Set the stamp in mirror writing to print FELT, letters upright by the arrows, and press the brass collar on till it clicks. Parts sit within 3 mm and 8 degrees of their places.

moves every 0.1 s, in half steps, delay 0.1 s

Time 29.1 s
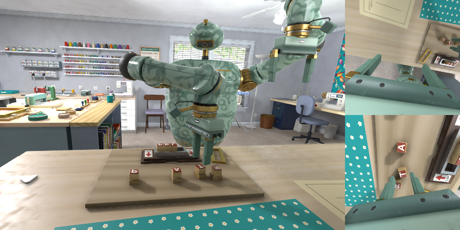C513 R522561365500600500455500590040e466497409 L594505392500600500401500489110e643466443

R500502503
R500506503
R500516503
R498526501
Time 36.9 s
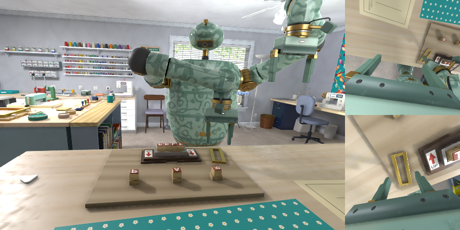C513 R544562400500600500401500513065e474493408 L594505392500600500401500489110e643466443

R500526500
R501532502
R501534502
R498534501e500526497
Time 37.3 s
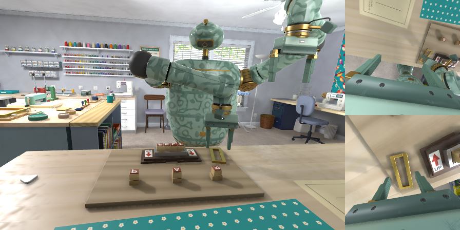C513 R544567400500600500401500514065e475495408 L594505392500600500401500489110e643466443

R498528501e500526497
R500518500
R500510500
hold
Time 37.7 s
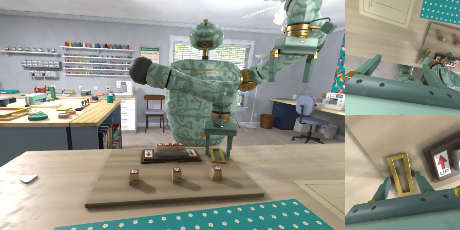C513 R544574400500600500401500514065e475500407 L594505392500600500401500489110e643466443

hold
R500498503500500500460
R501498502500500500460
R500498500500500500460
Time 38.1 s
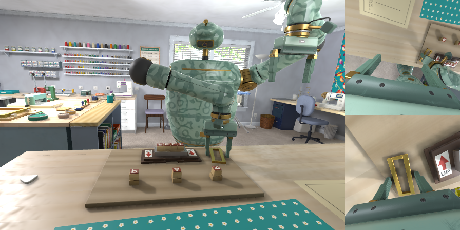C513 R544574400500600500401500514047e475500407 L594505392500600500401500489110e643466443

R500498500500500500490
R498498501500500500490
R500498503500500500490
hold
hold
R500500500
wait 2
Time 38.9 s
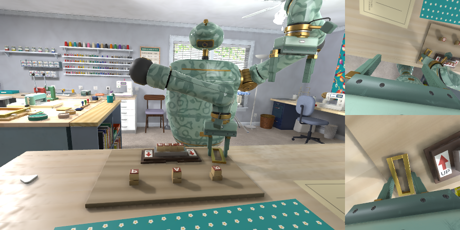C513 R544574400500600500401500514046e475500407 L594505392500600500401500489110e643466443

R500494500
R498488501500502500500
R493472500500506500500
R481456501500516500500
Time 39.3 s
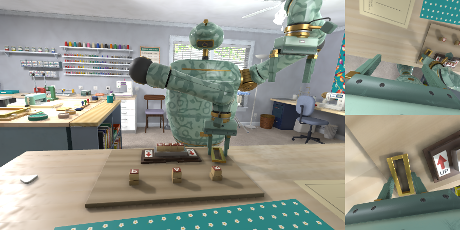C513 R544573400500600500401500515046e475500407 L594505392500600500401500489110e643466443

R453446499500540500500
R423444496500564500500
R400454495500584500500
R386470495501596502500
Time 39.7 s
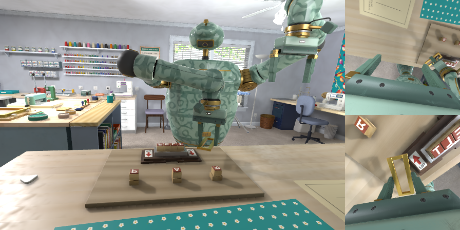C513 R532561399501600500413501549046e464494410 L594505392500600500401500489110e643466443

R383488495501600502500
R388502494501598502500
R409508496501580502500
R434510498500556500500
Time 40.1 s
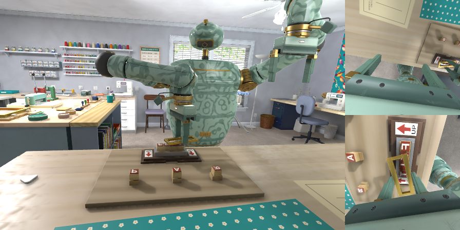C513 R507559398501600500468500595046e442495420 L594505392500600500401500489110e643466443

R463506500498532501500
R486502500500512503500
hold
hold
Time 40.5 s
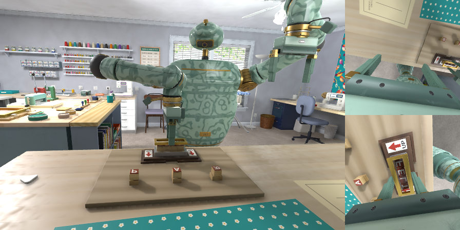C513 R501561398500600500488500599046e435497425 L594505392500600500401500489110e643466443

hold
hold
R501500502
R500504500
R498506501
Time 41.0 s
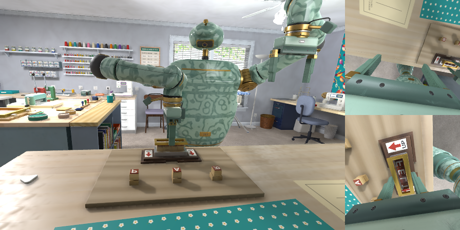C513 R501561398500600500488500599046e435497425 L594505392500600500401500489110e643466443

R498506501
R501506502
R501506502
R500506500
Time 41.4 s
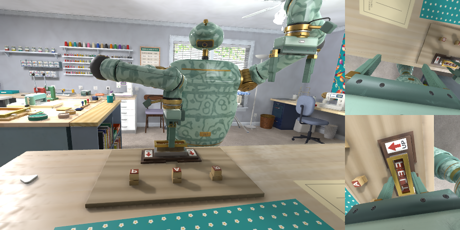C513 R501563398500600500488500599046e435498424 L594505392500600500401500489110e643466443

R500508500
R501508502
R501506502
R500506500
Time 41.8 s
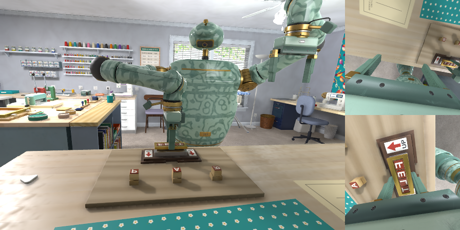C513 R501565397500600500488500599046e435499424 L594505392500600500401500489110e643466443

R500506500
R500508503
R500508503
R500504500
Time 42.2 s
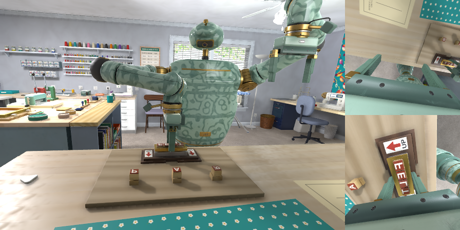C513 R501567398499600500488500599046e435500424 L594505392500600500401500489110e643466443

hold
R500500500
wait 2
R500502500
R500506500
R500514500
R500522500499500498500
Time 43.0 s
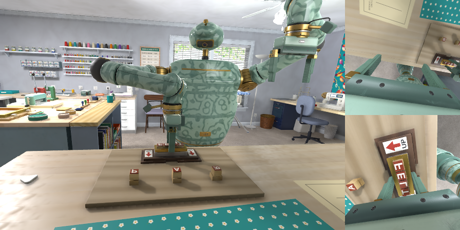C513 R501567398500600500488500599046e435500424 L594505392500600500401500489110e643466443

R500526500
R500528500
hold
hold
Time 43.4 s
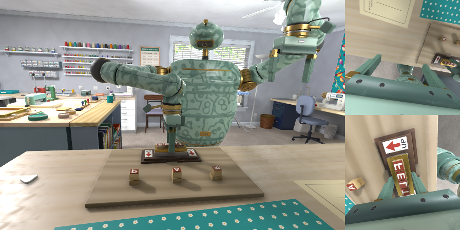C513 R501567398500600499488501599046e435501424 L594505393500600500401500489110e643466443

hold
R500518500
R500510500
R500502500
R500496500
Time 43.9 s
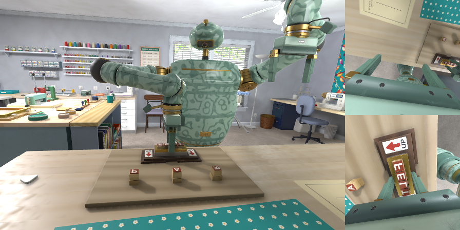C513 R501567398500600500488500599046e435501424 L594505392500600500401500489110e643466443

hold
R500494500
hold
hold
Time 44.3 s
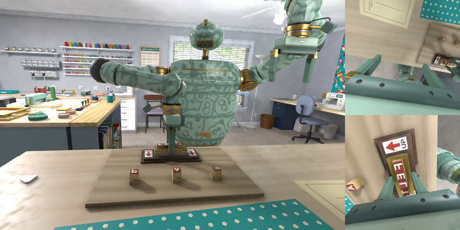C513 R501567398501600500488500599046e435501424 L594505392500600500401500489110e643466443

R500498500
R500502500498500501524
hold
hold
hold
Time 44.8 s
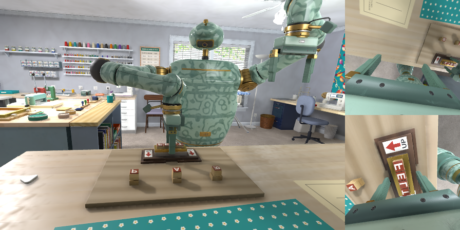C513 R501567397500600500488500599070e435501424 L594505392500600500401500489110e643466443

hold
R501494502
R500486500
R500468500
R498450501
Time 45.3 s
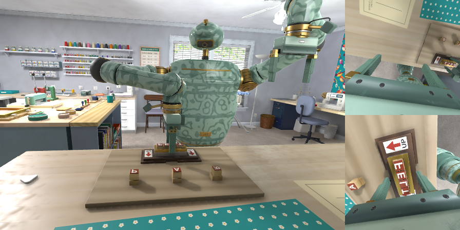C513 R501566397500600500488500599070e435500424 L594505392500600500401500489110e643466443

R492434503
R482426506
R457432511
R434442518501500502500
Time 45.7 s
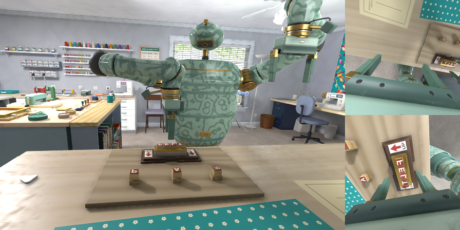C513 R499552398500600499488501599070e433494427 L594505392500600500401500489110e643466443

R423462523
R426482521
R449494514
R471498508
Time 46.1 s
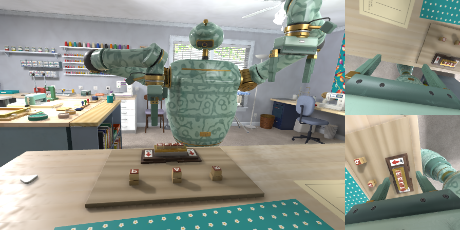C513 R484544402501600500488501599070e422492439 L594505392500600500401500489110e643466443

hold
hold
hold
hold
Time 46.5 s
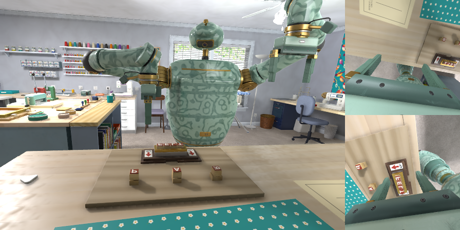C513 R480543403500600500488500599070e420492442 L594505392500600500401500489110e643466443

hold
hold
hold
hold
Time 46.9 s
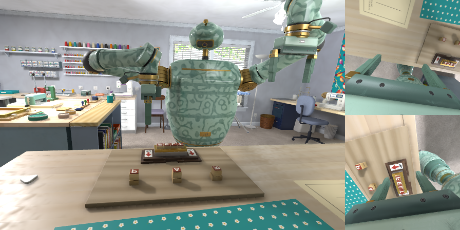C513 R480543403500600500488500599070e420492442 L594505392500600500401500489110e643466443

hold
hold
hold
hold
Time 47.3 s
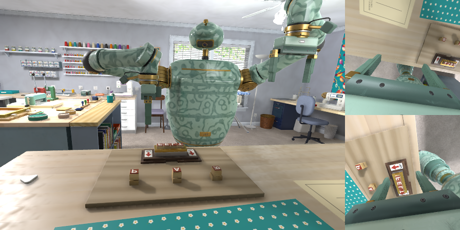C513 R480543403500600500488500599070e420492442 L594505392500600500401500489110e643466443

done
